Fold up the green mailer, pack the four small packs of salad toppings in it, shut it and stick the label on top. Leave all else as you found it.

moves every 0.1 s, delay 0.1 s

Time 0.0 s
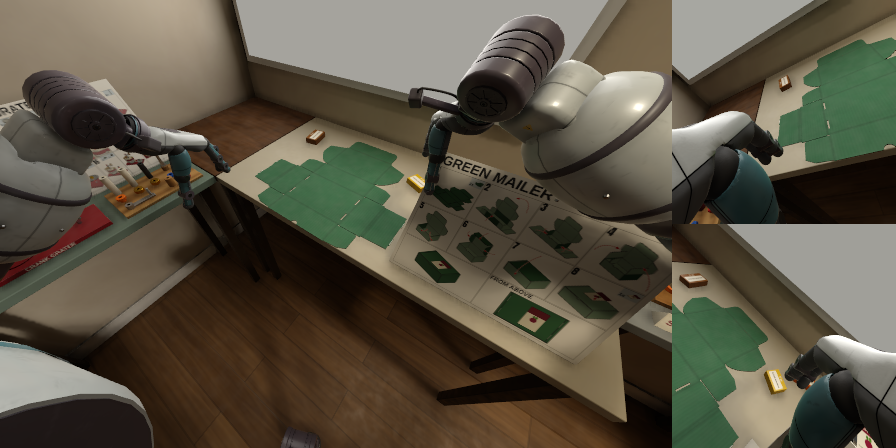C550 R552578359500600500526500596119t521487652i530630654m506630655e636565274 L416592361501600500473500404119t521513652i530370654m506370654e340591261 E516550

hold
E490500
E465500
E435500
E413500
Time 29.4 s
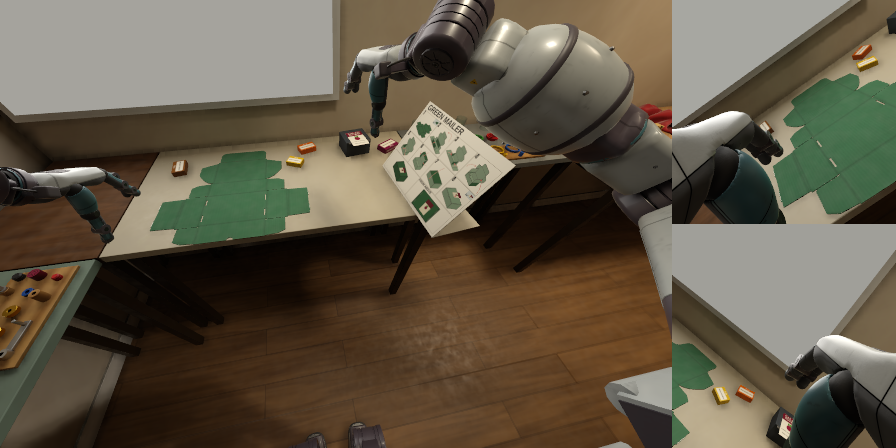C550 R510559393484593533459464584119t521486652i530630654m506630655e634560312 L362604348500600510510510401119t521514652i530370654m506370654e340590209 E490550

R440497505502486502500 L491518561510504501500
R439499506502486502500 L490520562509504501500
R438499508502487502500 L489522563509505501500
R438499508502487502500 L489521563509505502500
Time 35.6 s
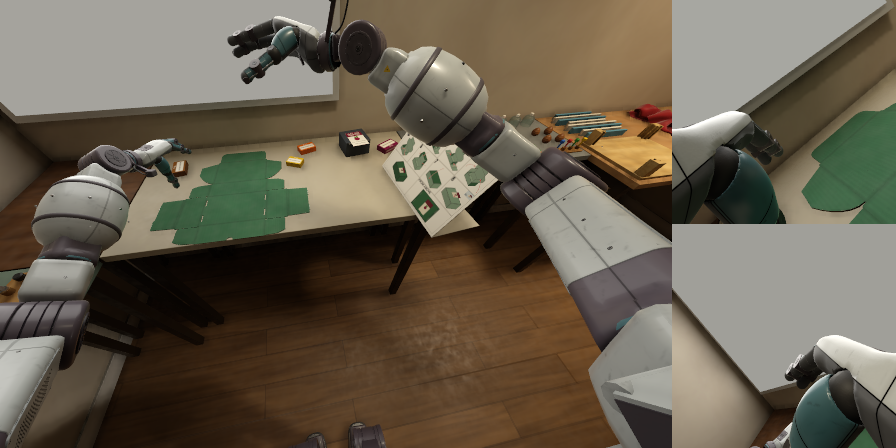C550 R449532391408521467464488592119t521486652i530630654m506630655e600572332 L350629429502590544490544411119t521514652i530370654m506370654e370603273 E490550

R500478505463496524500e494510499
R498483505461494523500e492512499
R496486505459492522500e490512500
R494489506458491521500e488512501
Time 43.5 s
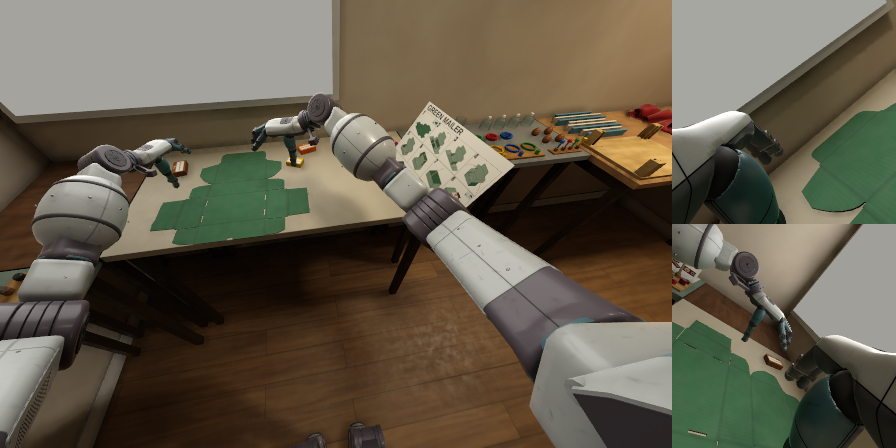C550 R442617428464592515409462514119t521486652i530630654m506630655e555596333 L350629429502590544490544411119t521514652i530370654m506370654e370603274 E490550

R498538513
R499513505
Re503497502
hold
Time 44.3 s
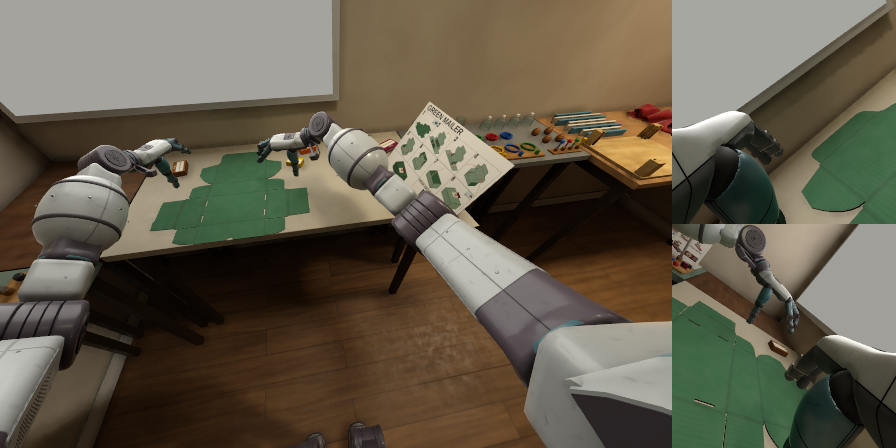C550 R441630432465592516408462514119t521486652i530630654m506630655e549598332 L350629429502590544490544411119t521514652i530370654m506370654e370603273 E490550

hold
hold
hold
hold
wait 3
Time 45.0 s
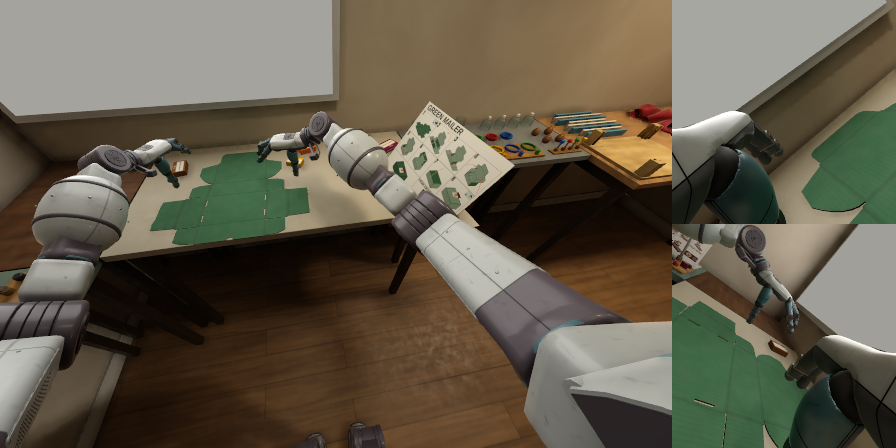C550 R441630432465592516408462514119t521486652i530630654m506630655e549598332 L350629429502590544490544411119t521514652i530370654m506370654e370603273 E490550

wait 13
R500512500 L500512500
R501524501 L500524500
R501530501 L501530500
R500524502 L500524501
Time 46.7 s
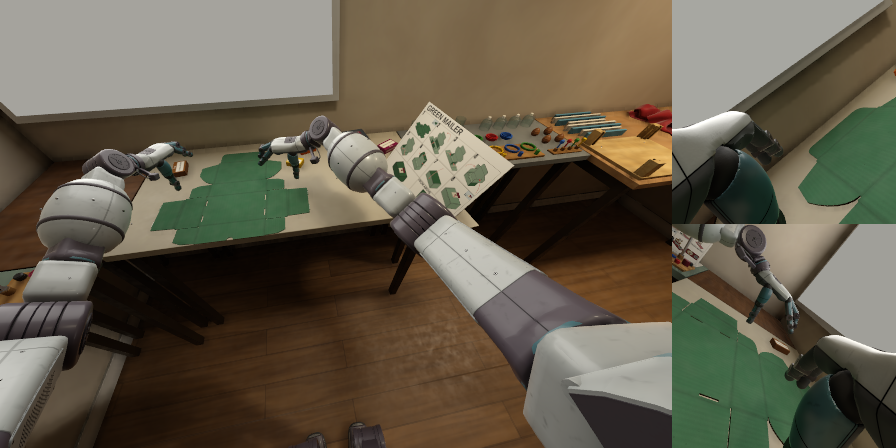C550 R441635433465592516408462514119t521486652i530630654m506630655e547599331 L350634429502590543490543410119t521514652i530370654m506370654e371605274 E490550

R500519500 L500517499
R501514497 L501512495
R501507493 L502505490
R502505488 L504502484
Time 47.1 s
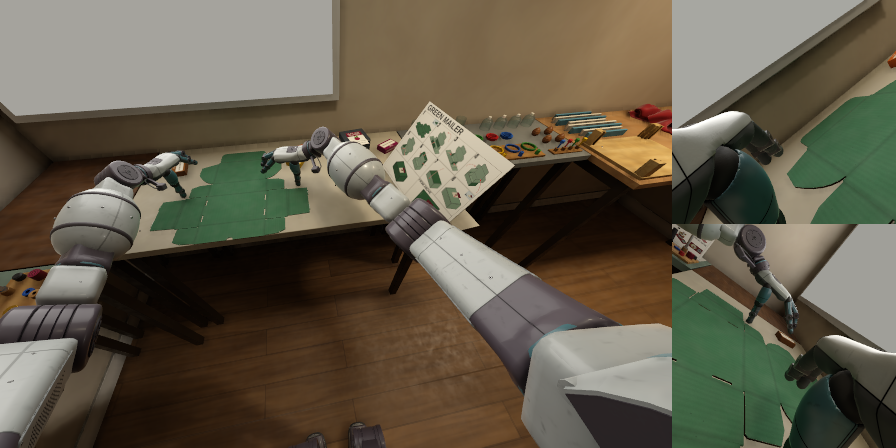C550 R442643432465592516408462514119t520486652i530630654m506630655e545601329 L350642429502590544490544411119t521514652i530370654m506370654e373607273 E490550

R503505481t504499500 L507502478
R504504475500499501500t506498500 L508502474500499500500
R506504472t507498500 L510502472t501502499
R507504472499499501500t508497500e527516487 L512502473500499500500t501503499
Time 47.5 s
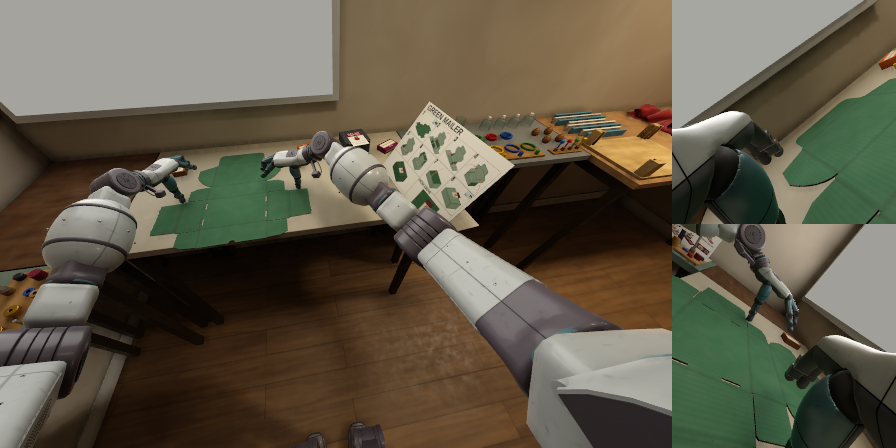C550 R443644426466592517408464513119t517488652i530630654m506630655e552607326 L352642420501590543491543410119t520512652i530370654m506370654e370612263 E490550

R513504475499499501500t508497500 L517502476500499500500t502504499
R518504479499499502500t508497500 L521502479t502505499
R523504482499499502500 L524502481500499499500t502504499
R525504484t506497499 L525502482t503503499
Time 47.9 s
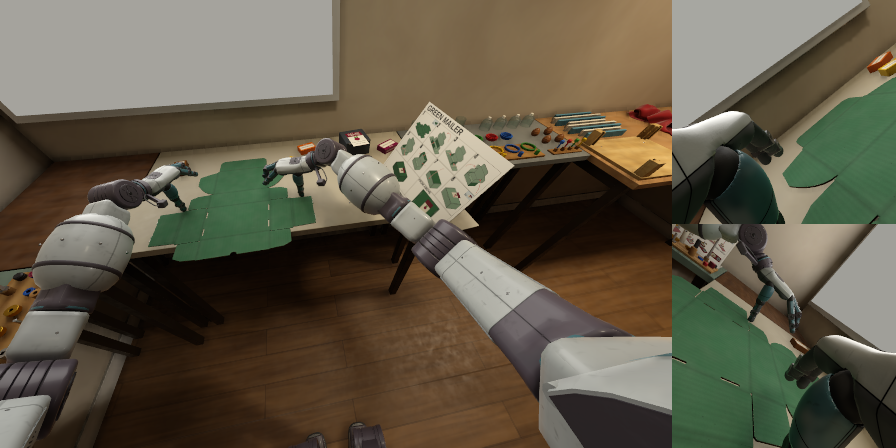C550 R448644416466593516407464511119t521487652i530630654m506630655e563612322 L359642410500590543492543410119t520514652i530370654m506370654e367617251 E490550

R526504485499499502500 L526502482500498500500
R525504485499498502500t504495498 L526502483
R525505486499498501500t503494498 L526502483t503502500
R524505487t502494498 L524502484501499499500t504501500
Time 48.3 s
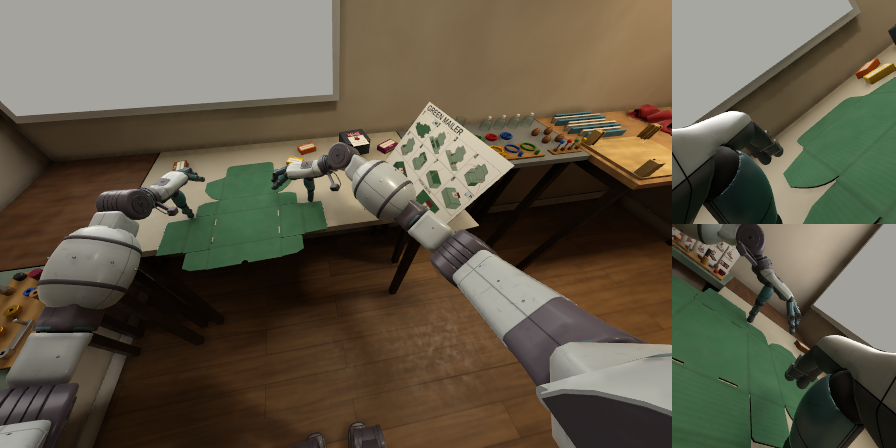C550 R458643409465592516407463510119t524489652i530630654m506630655e574615318 L369642402500590543493543410119t521515651i530370654m506370654e369623243 E490550

R516504491t503494498 L516502490t503501500
Rt503495498 Lt503500500
Rt503497499 Lt502500500
Rt503500500
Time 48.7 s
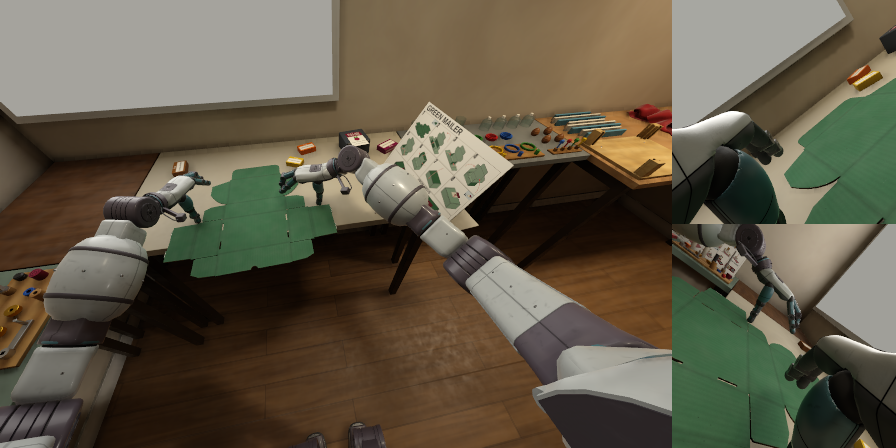C550 R464643405465593515407464509119t525487651i530630654m506630655e580616315 L375642397500590544494544410119t522515651i530370654m506370654e371626239 E490550

Rt501503501 Lt501498501
Rt499504501
Rt499504501 Lt500497501
hold
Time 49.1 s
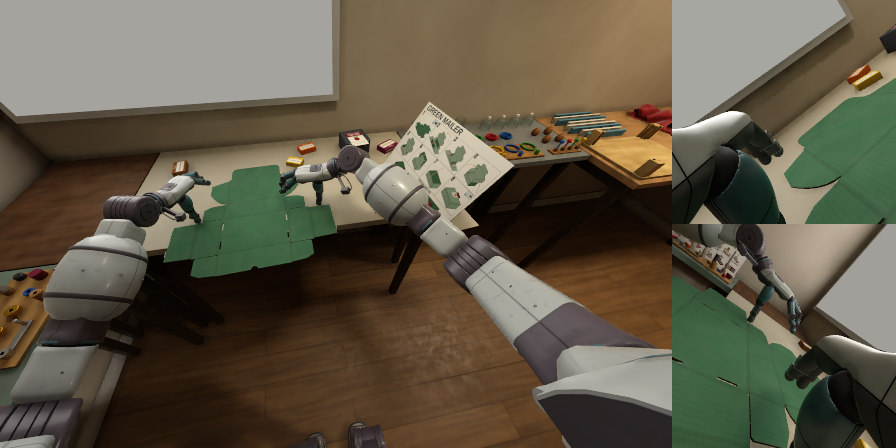C550 R465644405465593514407464509119t525488652i530630654m506630655e581616315 L376642397500590543494543410119t522516651i530370654m506370654e371626239 E490550

Rt500503500
Lt501497501
Rt502503500
Rt502503501 Lt500497501
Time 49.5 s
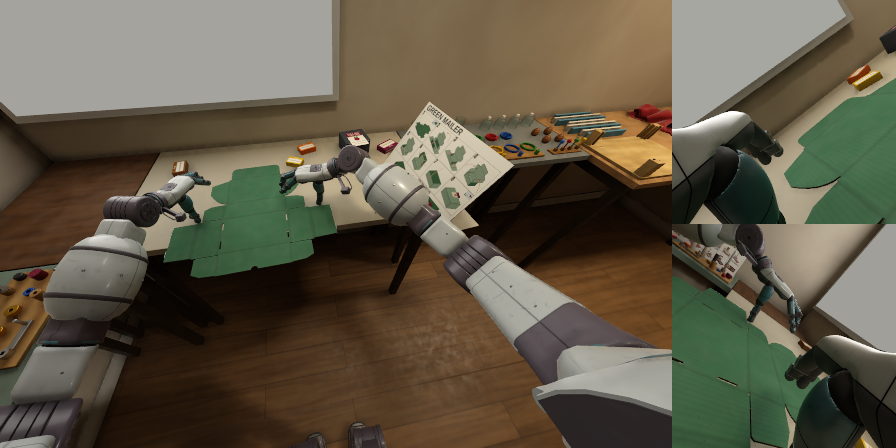C550 R465644405466593514407464509119t524488651i530630654m506630655e581616315 L376642397500590543495543410119t522515651i530370654m506370654e371626239 E490550

Rt504503501 L500502501
Rt503503501 Lt500497500
Rt501503501
Rt500503501 Lt500497500
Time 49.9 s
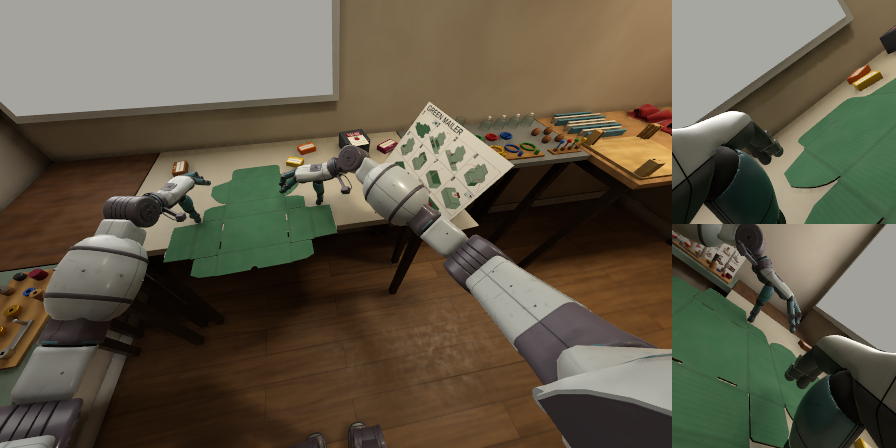C550 R465644405466593514407464509119t526489651i530630654m506630655e581616315 L376642397500590543495543410119t522514652i530370654m506370654e371626239 E490550

hold
Lt500497501
hold
Rt500503501 L500501501500500500500t500497500
R497493499 L498489504498499497500t500497500
R494479497500500503500t499503500 L495472507495497491500t500499500
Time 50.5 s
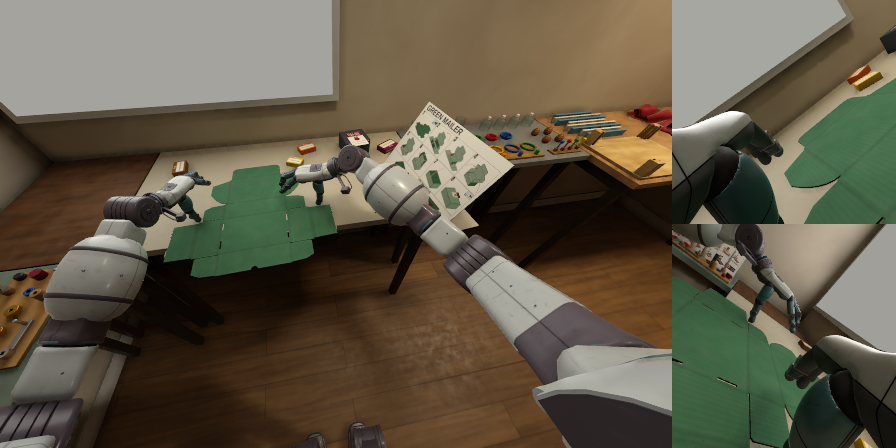C550 R465644405466593514407464509119t525489652i530630654m506630655e581616315 L376642397500590543495543410119t522510652i530370654m506370654e371626239 E490550

R485474484501501504500t497498500 L490465508488493480500t500504500
R477484466501502505500t497495500 L486473505479489468500t500505500
R470495455502502506500t498496500e506518481 L484483503474486462500
R468497453502502506500t499498500 L484488502474486460500
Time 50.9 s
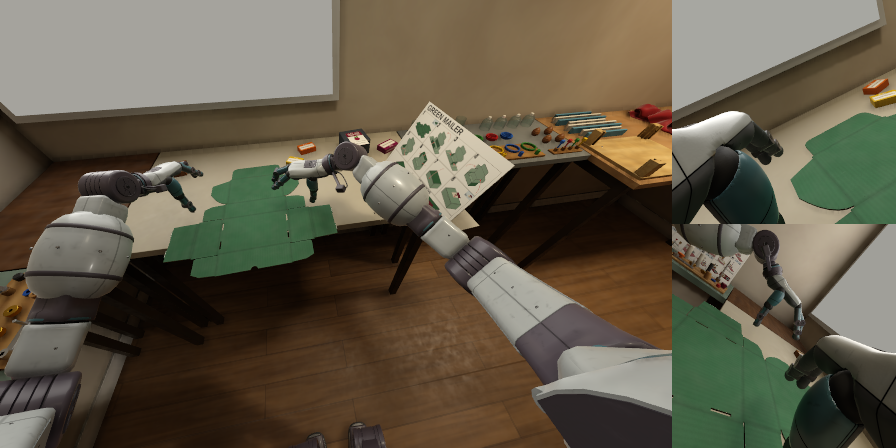C550 R459636398462591516409460510119t523488652i530630654m506630655e582618313 L373631399523593528513525404119t522513652i530370654m506370654e369620250 E490550

R468498453502503506500 L485493502474486460500
R468499453501503506500 L486498502474486460500
R468499453502502506500 L487500502474486461500
R468499453502502506500 L489504502474486461500
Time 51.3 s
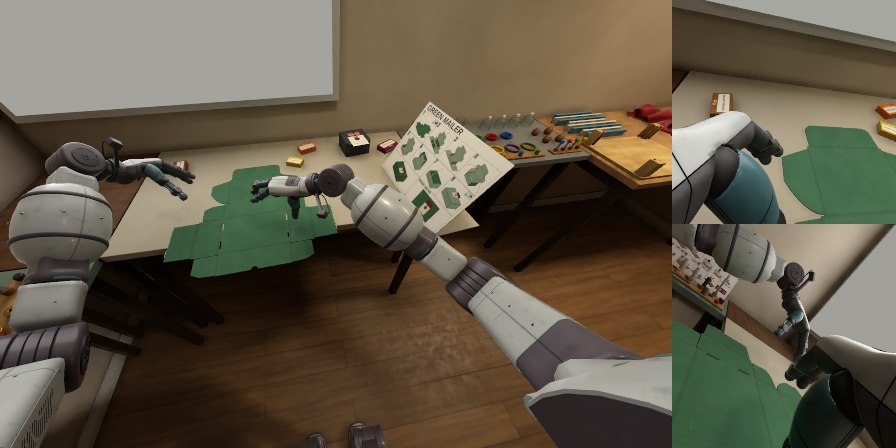C550 R445634378455587520413452513119t522487652i530630654m506630655e582626304 L369626399571570504533473410119t522514652i530370654m506370654e371610266 E490550

R468499453502502506500 L491506502474486461500
R469499454501502506500 L492509501474486461500
R475506463501502505500 L493510500474487461500
R483517475501502503500 L495512499474487462500
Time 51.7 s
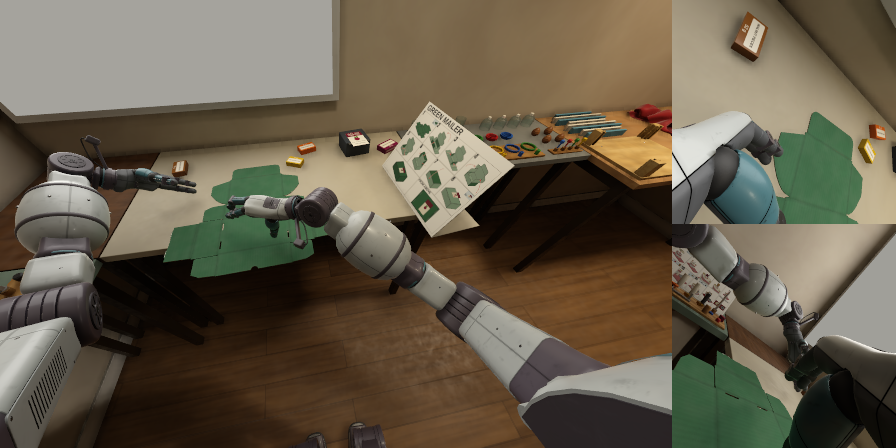C550 R431633359449583524418445515119t522487652i530630654m506630655e576637292 L366626400598519504517426435119t522514652i530370654m506370654e374601280 E490550

R491521487501501502500 L498509500479490471500
R497519495 L500506500488494484500
R500516499 L500501500495497494500
R501517500
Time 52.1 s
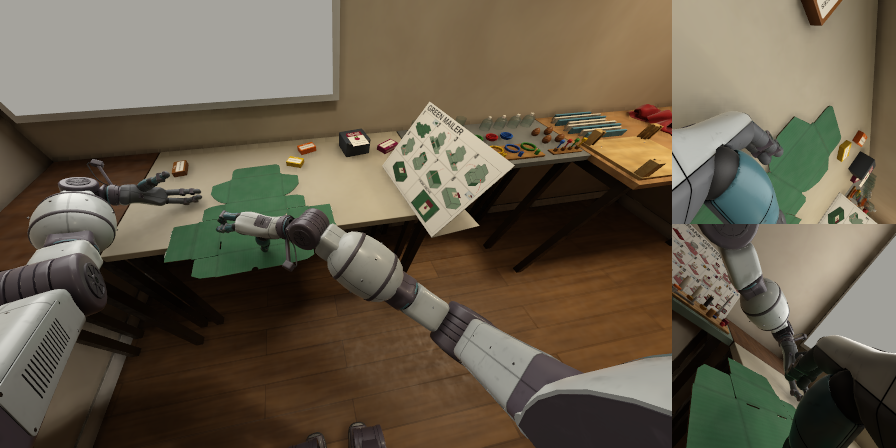C550 R427640352447580526420442515119t522487652i530630654m506630655e573642284 L364627400596479518488409460119t522514652i530370654m506370654e376593288 E490550

R500514500t500499500 L507501502
R500508500 L518501505
R500504500t500499500 L528502506
L533500507
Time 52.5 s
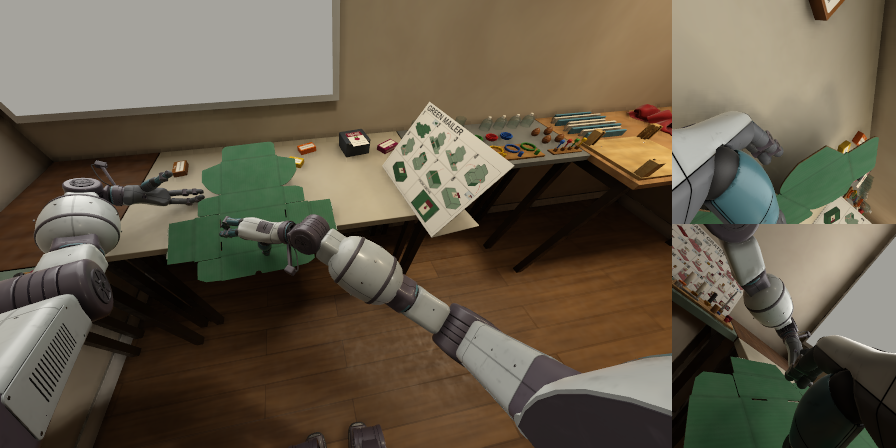C550 R427645352447581526420442515119t521487652i530630654m506630655e574643283 L368628401596479520487408462119t522514652i530370654m506370654e378598286 E490550

L535500507
L534500508
R500495500t500498499 L524501506
R500486500 L511500502
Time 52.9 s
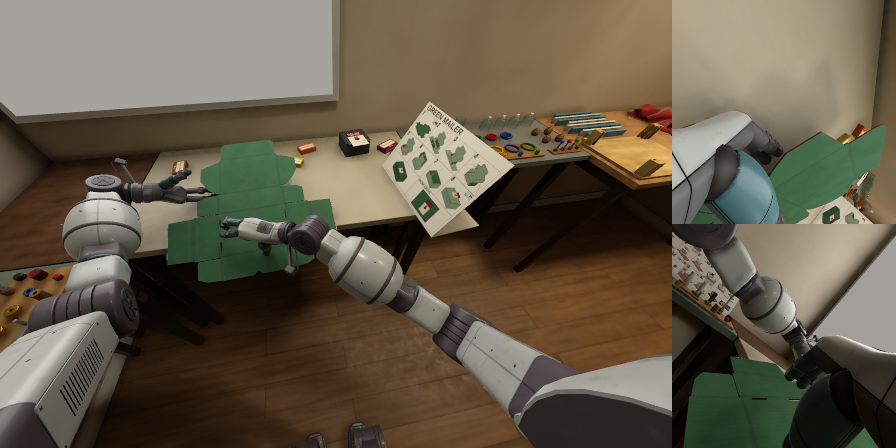C550 R427645352447581526420442515119t521487652i530630654m506630655e574643283 L382628404596479520488408462119t522514652i530370654m506370654e385609283 E490550

R500477502501499500500e496498506 L502501500
R501473503502499498500t499500500e496496510
R509480513511498491500t500501501 L499500500
R519492526522496483500
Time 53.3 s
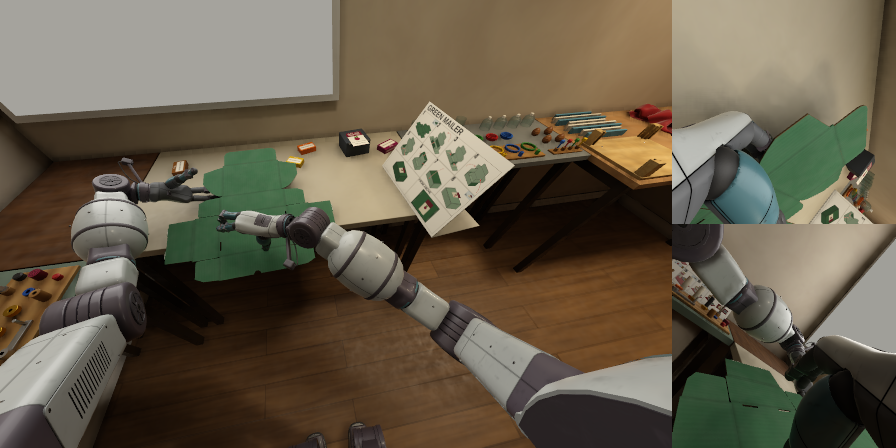C550 R427637352447581526419443514119t521485651i530630654m506630655e573642286 L385627405596478520487408462119t522514652i530370654m506370654e386610283 E490550

R526506536528494478500
R529514539530494476500
R528519538530494477500
R525522533527494479500
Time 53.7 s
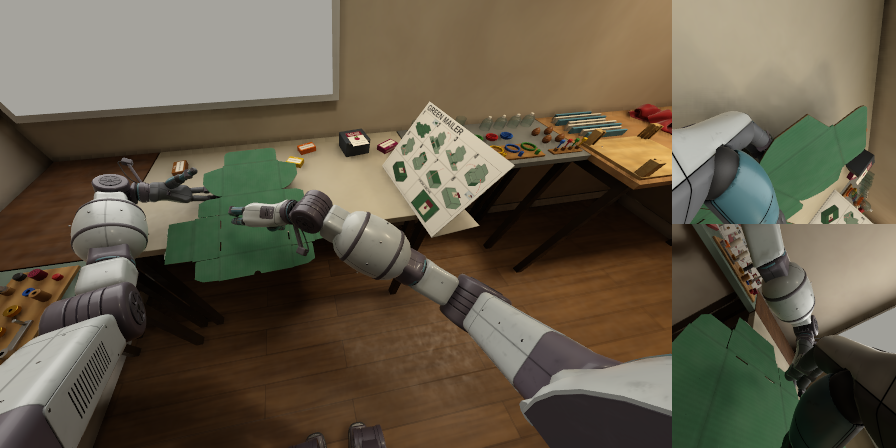C550 R437638367468578554406468490119t522486652i530630654m506630655e580631299 L385627405596478520487408462119t522514652i530370654m506370654e386610282 E490550

R518522523519496484500
R510522512510498492500
R503522504504499497500
R501523501
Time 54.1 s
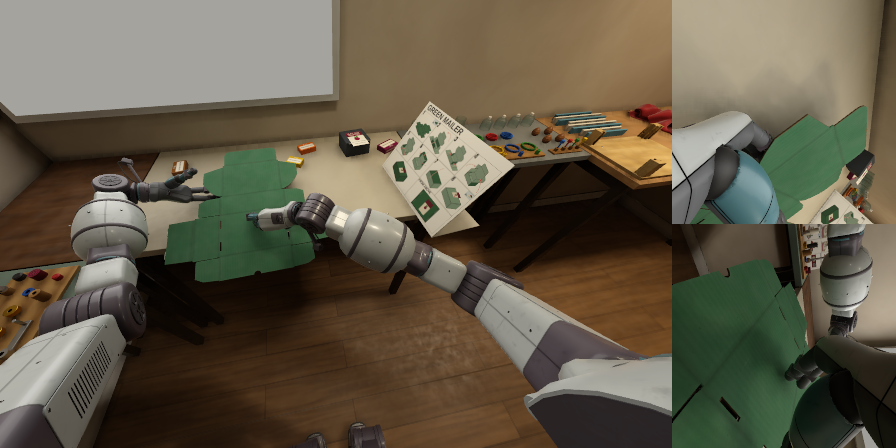C550 R446646378480565574403494478119t521486652i530630654m506630655e585626303 L385627405596478520487408462119t522514652i530370654m506370654e386610283 E490550

R500518500
hold
Rt506500501
Rt507500501i505499501 Li500502501m500503501
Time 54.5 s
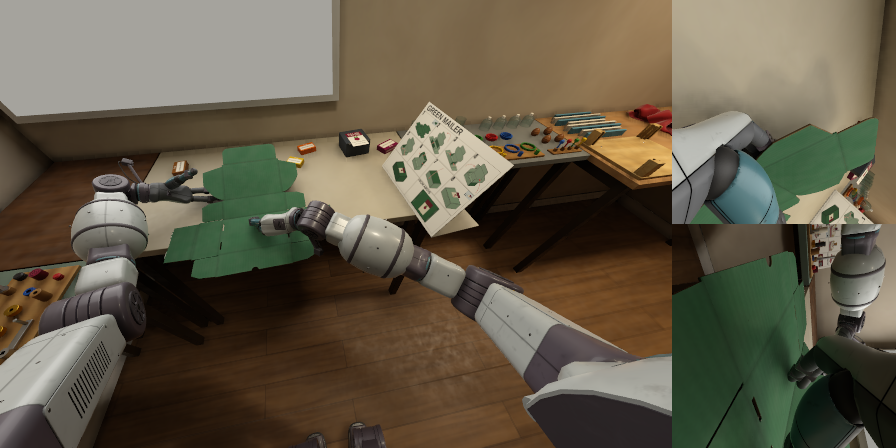C550 R446651379480563575402495478119t516486651i526630653m506630655e585627302 L385628405596478520487408462119t522514652i530369653m506368654e386610283 E490550

Rt508500501
Rt509500501i506499501 L502491494505503502500m501503501
Rt510501501 L505478484512507506500m501503500
Rt511501501i507499501 L507473476519510510500
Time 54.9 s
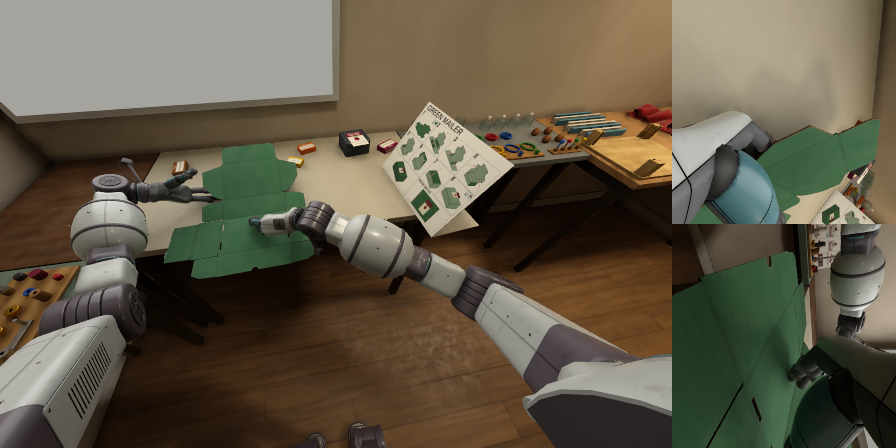C550 R446651379480563575402495478119t517486651i526630653m506630655e585627302 L385626404596479518488409460119t522514652i530371654m506369655e386611282 E490550

Rt512501501i508499501 L508475471523512513500m500504500
Rt512501501i508499501 L508480467525510514500i501499500
Rt512501501i508499501 L509484464525508513500i501498499
Rt512501501 L510491462524505511500i500498499m500505501
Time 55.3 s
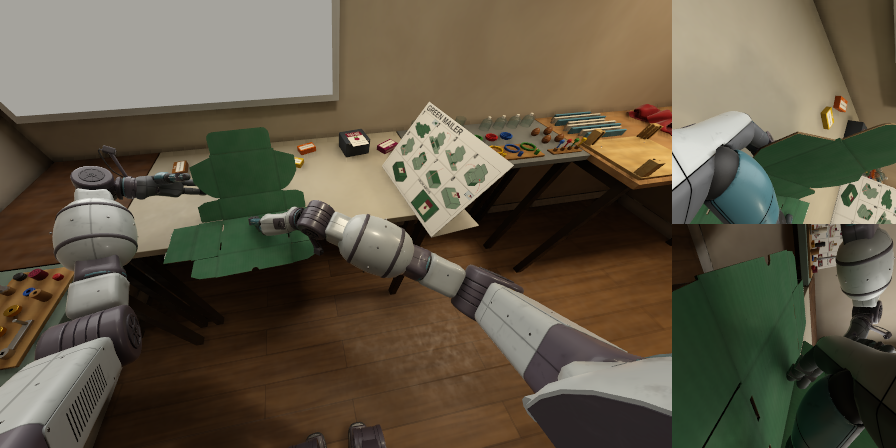C550 R446650379480563575403495478119t518486651i528630653m506630655e585627302 L389616391600496499496425434119t522514652i530372654m506368654e384619272 E490550

Rt513501501i508498501 L510494462524502510500m499505501
Rt513502501 L511500461523500509500
Rt514502501 L511504460522500507500
L510509461520500506500
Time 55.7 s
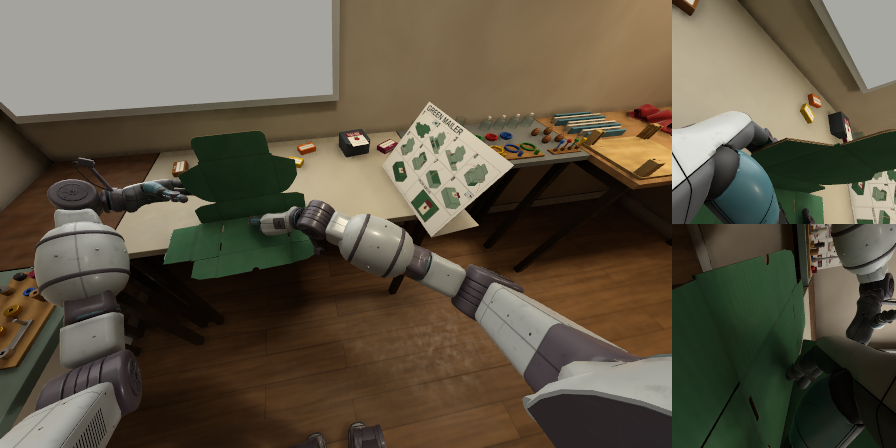C550 R446650379480563575403495478119t519486651i529630653m506630655e585627302 L393614374599514498505453412119t522514652i530370653m506369654e387632253 E490550

Rt514502501 L509512463518499504500
Rt514502501 L508514467516499503500m500504501
Rt514502501 L507515472513499502500
Rt515502501 L503507491505501500500
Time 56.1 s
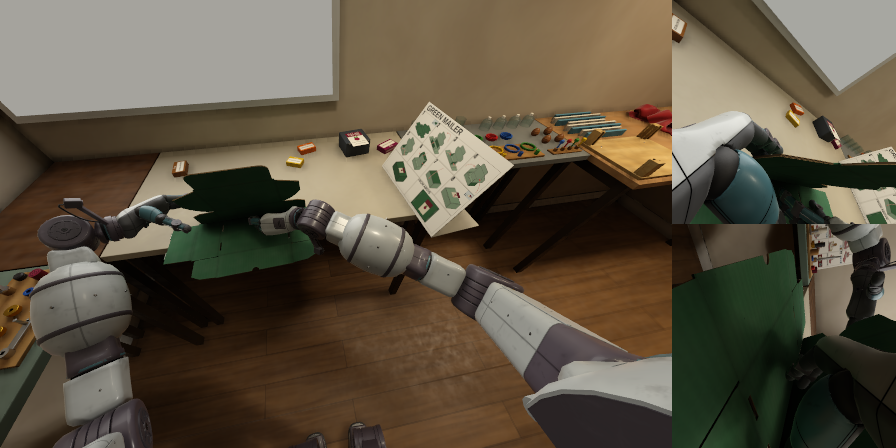C550 R446650379480563575403495478119t520486651i530630653m506630655e585627302 L397619358597522505510480403119t522514652i530370653m506370655e395644235 E490550

L497497514494502497500
Rt515503501i507497501 L490488536484503494500
Rt515503501 L486487549476503492500
Rt515503501 L484490556472502490500m499500500
